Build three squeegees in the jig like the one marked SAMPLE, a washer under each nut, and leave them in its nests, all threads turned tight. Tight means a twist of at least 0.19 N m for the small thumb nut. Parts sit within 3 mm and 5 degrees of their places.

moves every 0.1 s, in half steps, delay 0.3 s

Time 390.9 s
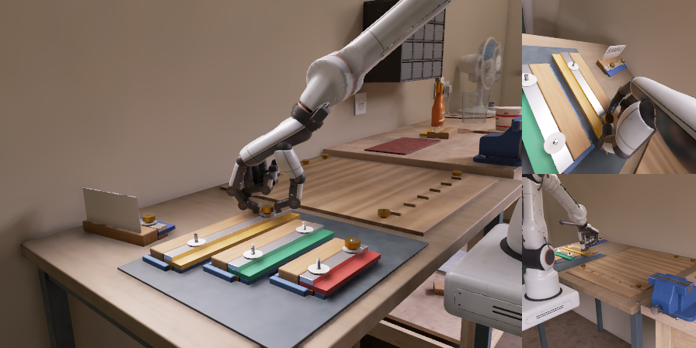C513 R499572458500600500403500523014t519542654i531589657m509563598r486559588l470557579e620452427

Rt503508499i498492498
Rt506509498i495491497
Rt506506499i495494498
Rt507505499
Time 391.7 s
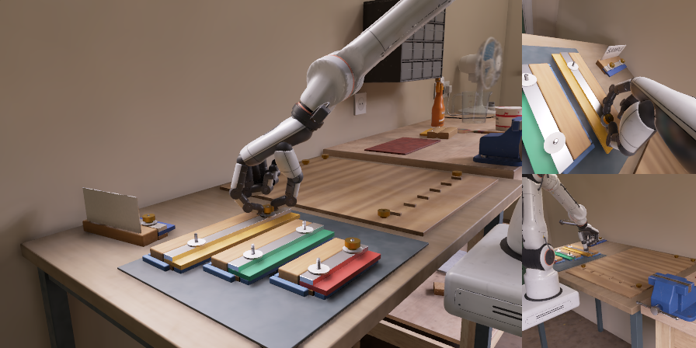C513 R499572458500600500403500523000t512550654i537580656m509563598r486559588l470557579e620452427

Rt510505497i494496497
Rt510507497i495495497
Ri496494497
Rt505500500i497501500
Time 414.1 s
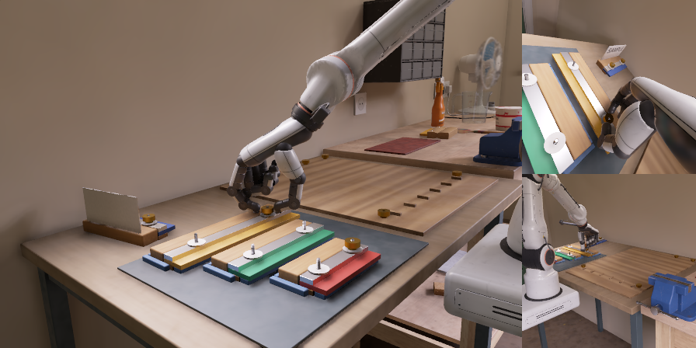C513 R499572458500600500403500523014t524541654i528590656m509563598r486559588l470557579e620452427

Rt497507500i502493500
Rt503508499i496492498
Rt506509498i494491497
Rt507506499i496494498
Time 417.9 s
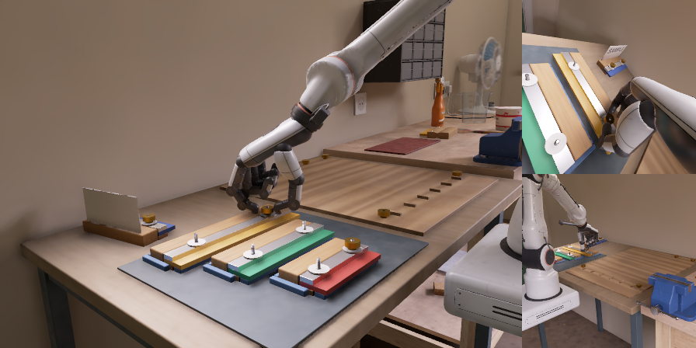C513 R499573458500600500403500523013t524542655i525591657m509562606r486557594l470556585e619452427

Rt501508497i501493496m500500498r500500498l500500498
Rt501515494i502487493m500499495r500500496l500500496
Rt502516493i503487492r500500496l501500496
Rt502517494i503485493m500500495r500500496l501501496
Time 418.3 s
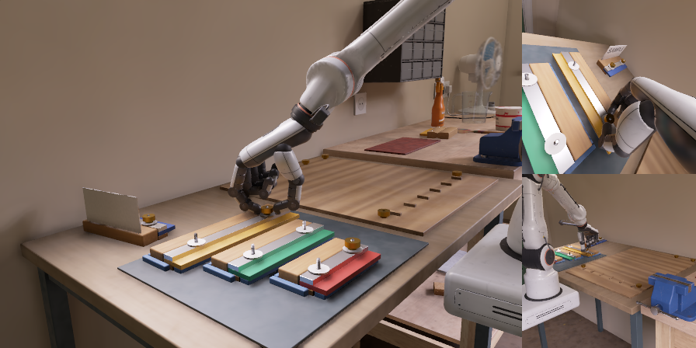C513 R499573458500600500403500523010t524542655i525585657m509562606r486557594l470556585e619452427

Rt502516494m500500495r500500496l501501496
Rt502514495i502487494r500501496
Rt501510496i501491496m500500496r500501496l500501497
Rm500500496r500501496l500501497
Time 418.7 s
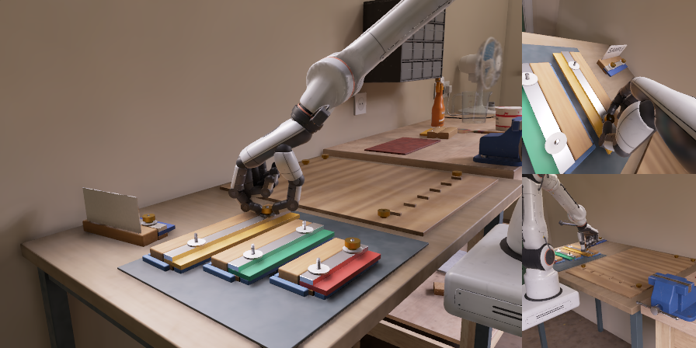C513 R499573458500600500403500522006t524545654i526584656m509562599r486557589l470557580e619452427

Rm500500496r500501496l500501497
Rm500500496r500501496l500501497
hold
Rm500502498r500502498l500501498
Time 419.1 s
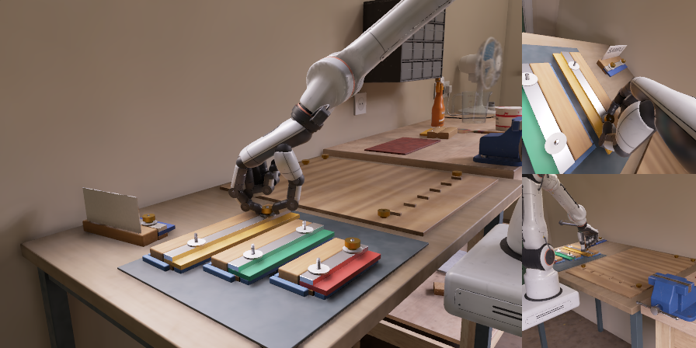C513 R499573458500600500403500523007t524545655i526584656m509562594r486558584l469558576e619452427

hold
hold
R504500496500508500500m500501499r499502499
R504500496500518500500
R504500496500524498500t502512495i502490495
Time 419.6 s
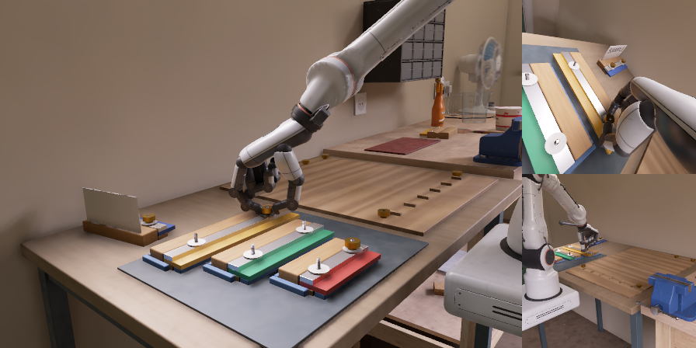C513 R499573458500600500403500522008t524545655i525584656m509563590r486560580l469559572e619452427

R504500496502524498500i502489495
R502500496502524500500
R502500496502524500500t504513495i502488494
R504500498502524500500
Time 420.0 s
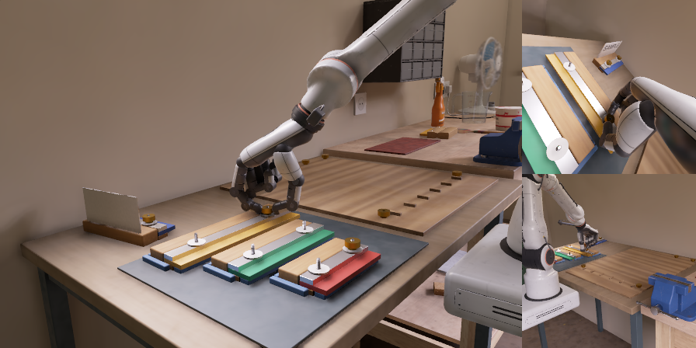C513 R499573458501600500406501535008t523545654i526584656m509564589r486561579l469560572e620452426

R504500498500522500500
R504500498500522500500
R504500500502524500500t503514494i502487493
R506500500502524500500t503516493i502485492
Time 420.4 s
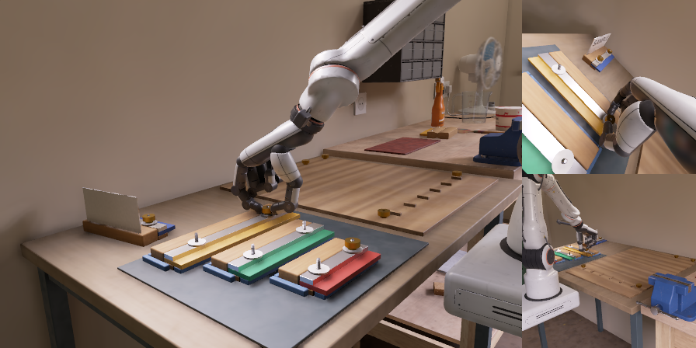C513 R499573457500600501414500551007t524546654i526584656m509564589r486561579l469560572e619452426

R506500498500524500500t503519492i502483491
R506500500500524500500t504521490i503481489
R506500500500524500500t505522490i504480489
R508500500500524500500
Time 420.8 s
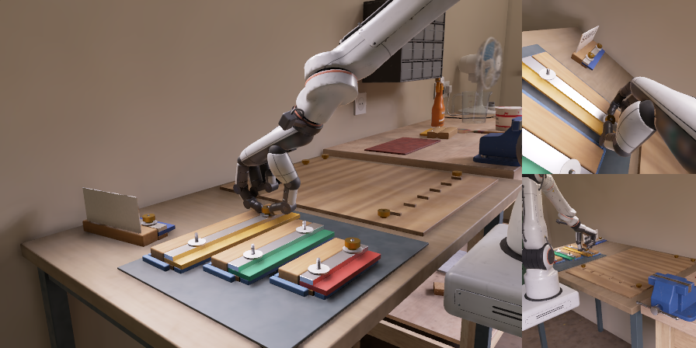C513 R499573457500600501424500565007t524546654i526584656m509564589r486561579l469560572e618452425

R508500500500524500500
R508500500500520500500
R508500498500512498500
R506500498498510498500
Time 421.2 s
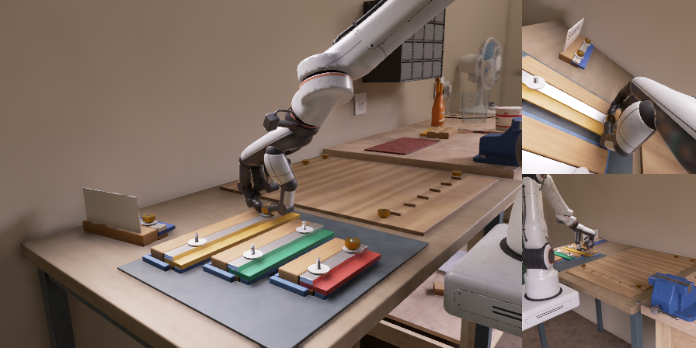C513 R499573457500600501436499577006t523546654i525584656m509564589r486561579l469560572e615453425

R506500500498510500500
R506500498500508500500
R506500498500508500500
R506502498500510500500
